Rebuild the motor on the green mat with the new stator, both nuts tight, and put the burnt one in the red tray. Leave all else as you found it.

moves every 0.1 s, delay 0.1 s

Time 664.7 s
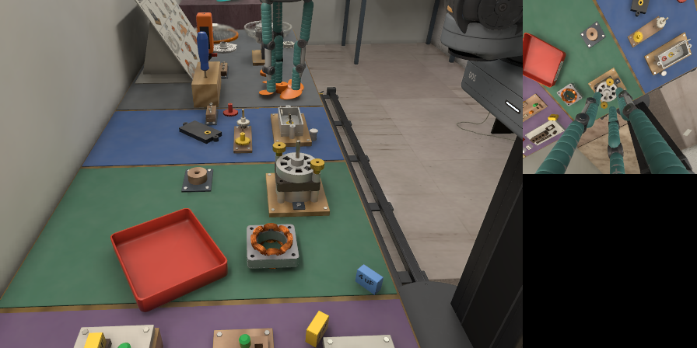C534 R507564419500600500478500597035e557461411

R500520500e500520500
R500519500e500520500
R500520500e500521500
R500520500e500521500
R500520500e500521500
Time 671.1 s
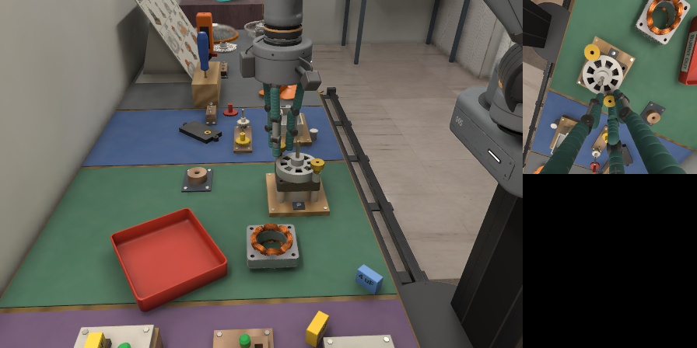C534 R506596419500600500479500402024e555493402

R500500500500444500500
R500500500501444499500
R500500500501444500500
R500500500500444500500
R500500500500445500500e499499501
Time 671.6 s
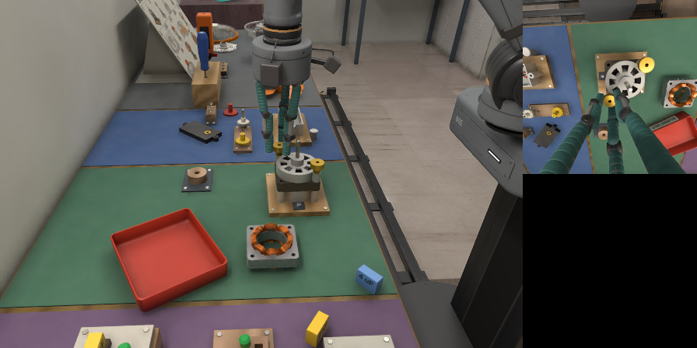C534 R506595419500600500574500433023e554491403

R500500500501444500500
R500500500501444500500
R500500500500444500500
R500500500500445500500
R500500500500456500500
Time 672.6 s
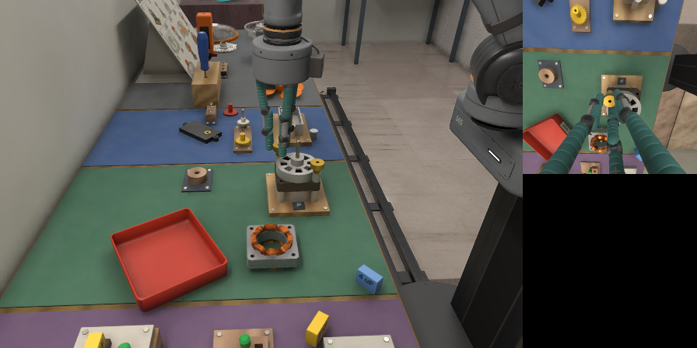C534 R506595419500600500568500574023e553489405

R499500499500488500500e495487517
R499500500499488500500
R500500500499488500500
R500500500500492500500
hold
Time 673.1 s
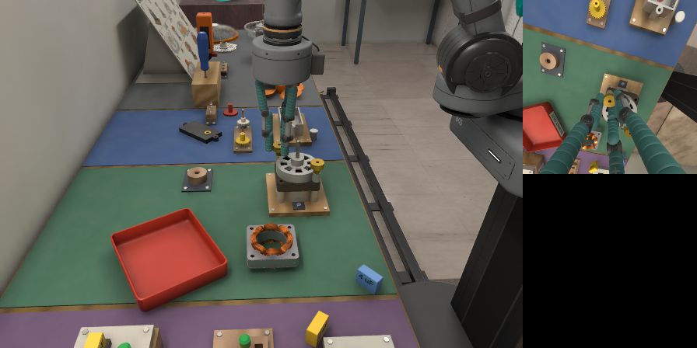C534 R506595419500600500550500586023e552484411

hold
R500500500500501500510e499499506
R500500500500505500509e500499505
R500500500499523500500e500500499
R500500499499542500500
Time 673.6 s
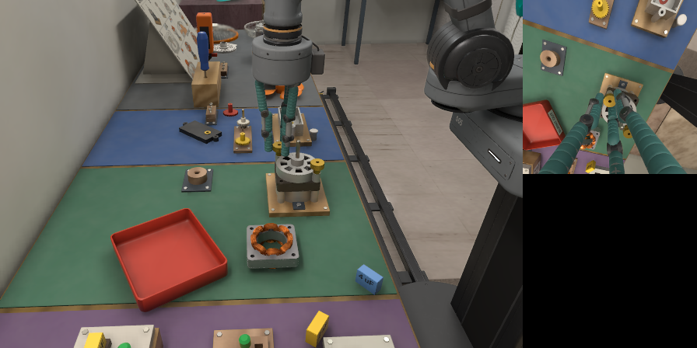C534 R506595419500600500549500587028e551484413

R500500499500550500500
R500500500500552500500
R500500501500552500500
R500500500500552500500
R500500500500552500500
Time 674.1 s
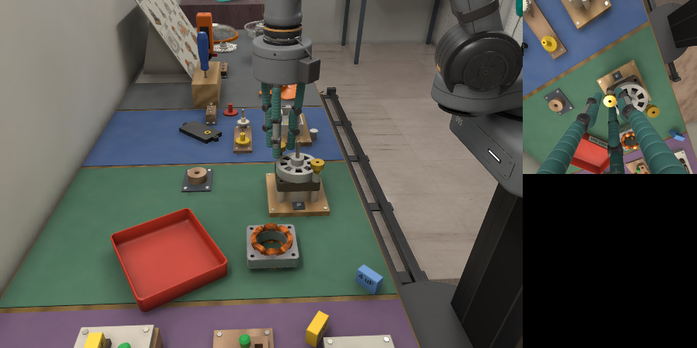C534 R506595419500600500596500527032e552484411

R500500500500552500500
R500500500500552500500
R500500500500552500500
R500500500500553500500
R500500500500552500500
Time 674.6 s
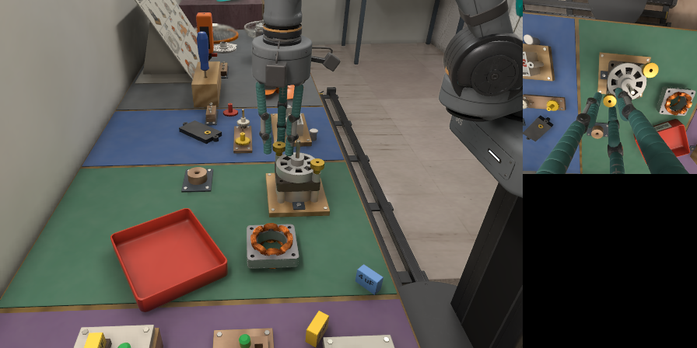C534 R506595419500600500569500428032e552485409

R500500500500552500500
R500500500500552500500
R500500500500552500500
R500500500500552501500
R500500500500552501500
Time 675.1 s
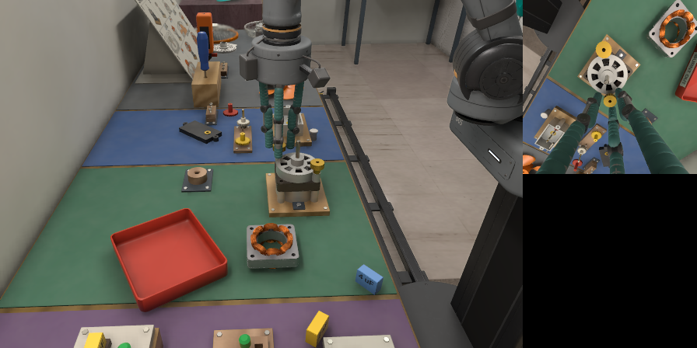C534 R506595419501600500479500402032e552487407

R500500500500552500500
R500500500500552500500e502504495
R500500500500552500500
R500499499500552500500
R500500500500552500500
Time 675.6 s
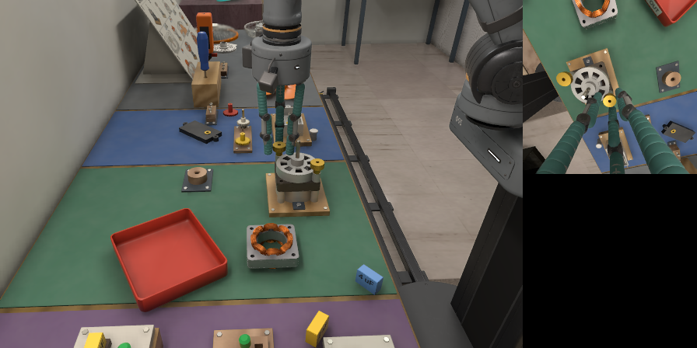C534 R506595419500600500407500463032e553488405

R500500500500552500500
R500500500500552500500
R500500500500552501500
R500500500500552500500
R500500500500553500500
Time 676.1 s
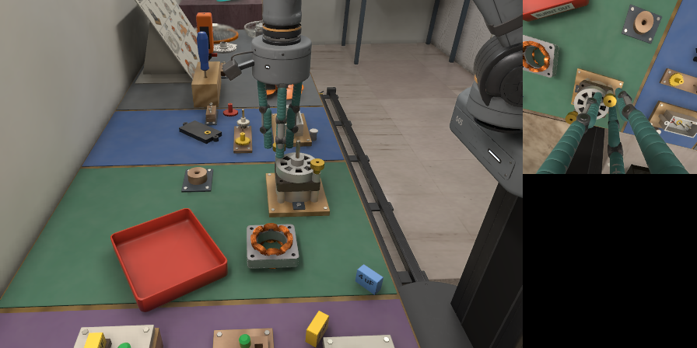C534 R506595419500600500417500556032e553489404

R500500500500552500500
R500500500500552500500
R500500500500552500500
R500500500500552500500
R500500500500548500486
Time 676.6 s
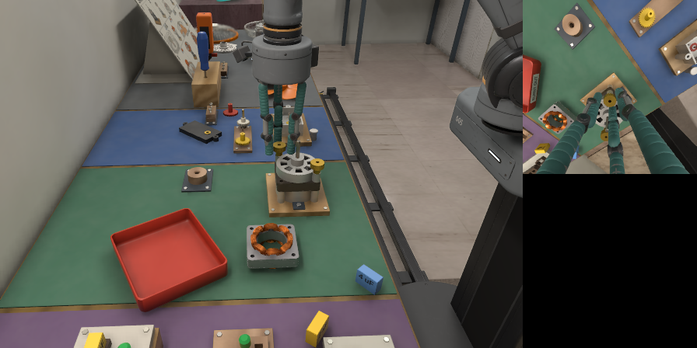C534 R506595419500600500491500600032e554491403

R500500500500531500500e502506497
R500500500500509500500
R500500500501480500500
R500500500501456500500
R500500500500446500500
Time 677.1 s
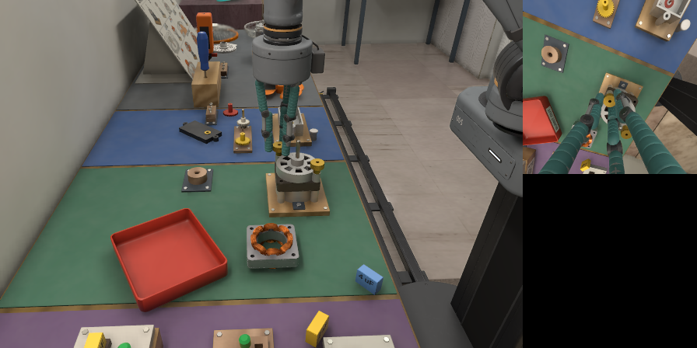C534 R506595419500600500534500594024e555492402

R500500500500444500500
R500500500500444500500e501500500
R500500500500445500500
R500500500501445500500
R500500500501445500500
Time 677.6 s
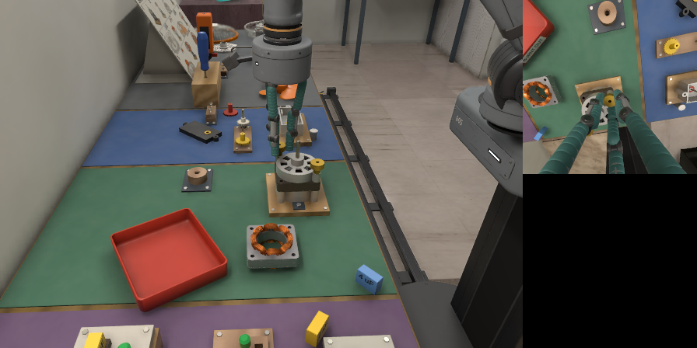C534 R506595419500600500445500584024e554491403

R500500500500444500500
R500500500500444500500
R500500500500444500500
R500500500501444500500
R500500500501444500500
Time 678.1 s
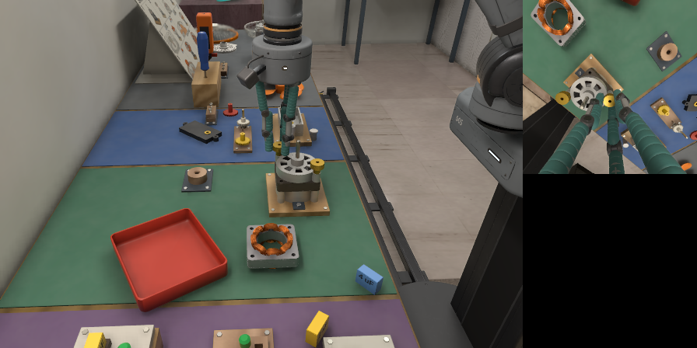C534 R506595419500600500401500485024e554489404

R500500500500444500500
R500500500500444500500
R500500500500445500500
R500500500500445500500
R500500500501444500500
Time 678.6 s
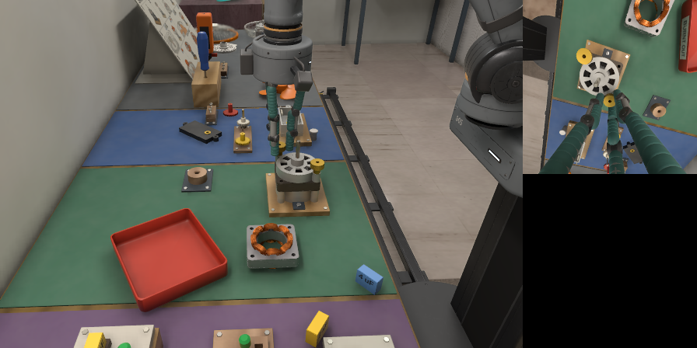C534 R506595419500600500463500407024e553488405

R500500500501444500500
R500500500501444500500e499500501
R500500500500444499500
R500500500501444500500
R500500500501445500500
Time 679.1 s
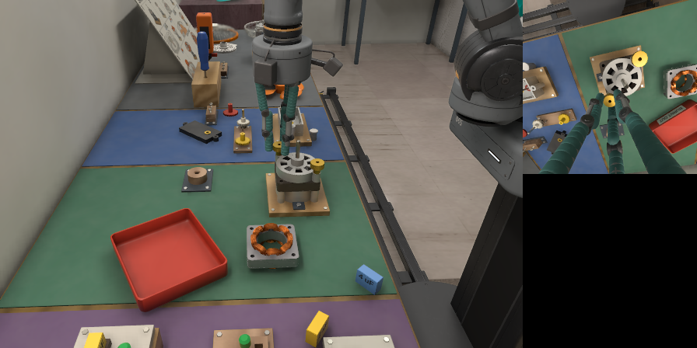C534 R506595419500600500562500421024e552487407

R500500500500444500500
R500500500500444500500
R500500500501444500500
R500499500501445500500
R500499500501445500500e500499502
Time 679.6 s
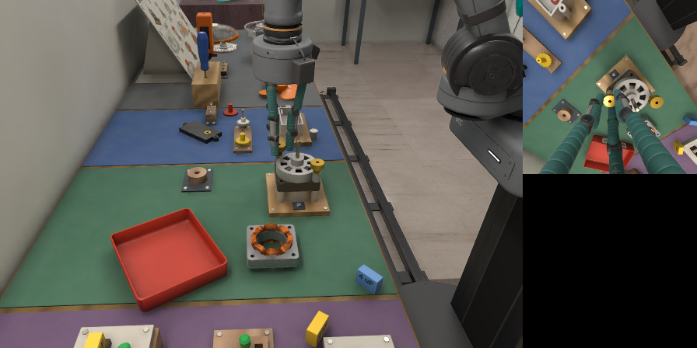C534 R506595419500600500599500514024e552485410

R500498500500445500500
R500497500500448500500
R500497500500467500500
hold
R500497500501498500500
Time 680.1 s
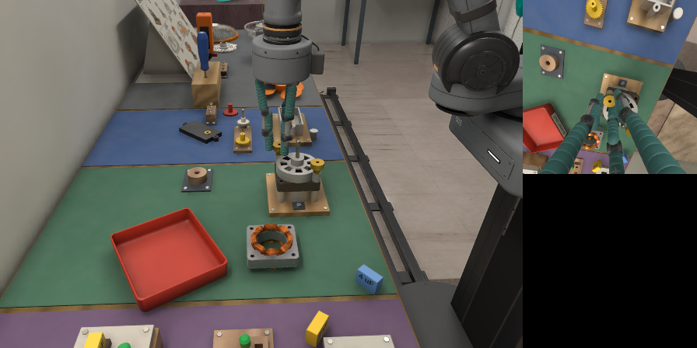C534 R506595419500600500551500586024e552484412

hold
R500497500500500500500
hold
hold
R500499500500501500510
R500500500500506500509
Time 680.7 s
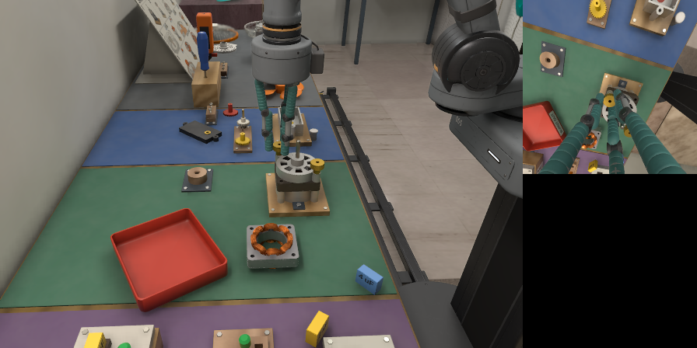C534 R506595419500600500549500587024e552484412

R500500500500525500500
R501501500500544500500
R501501500500553500500
R501500500500555500500
R500500500500556500500
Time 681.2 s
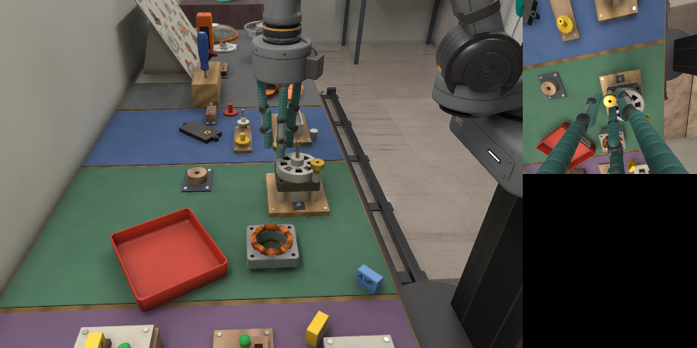C534 R506595419500600500588500548033e552485410

R500500500500556500500
R500500500500555500500
R500500500500555500500
R500500500500556500500
R500500500500556500500
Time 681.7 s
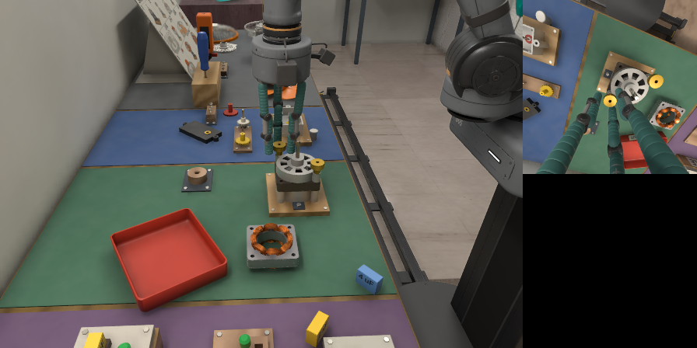C534 R506595419500600500586500448033e552486408

R500500500500556500500
R500500500500555500500
R500500500500555501500
R500500500500555501500
R500500500500556500500e502505494
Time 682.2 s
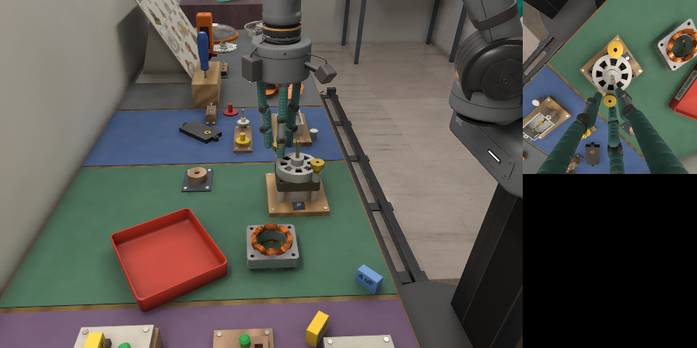C534 R506595419500600500499500400033e553487406

R500500500500556500500
R500500499500555500500
R500500500500555500500
R500500501500555500500
R500500500500555500500
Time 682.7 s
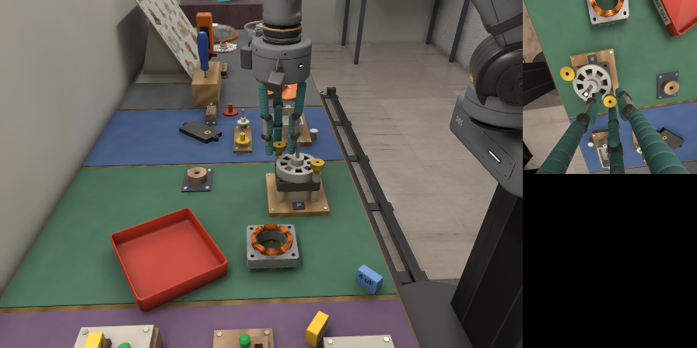C534 R506595419500600500413500451033e553489404

R500500500500555500500
R500500500500555500500
R500500500500555500500
R500500500500555500500
R500500500500555500500
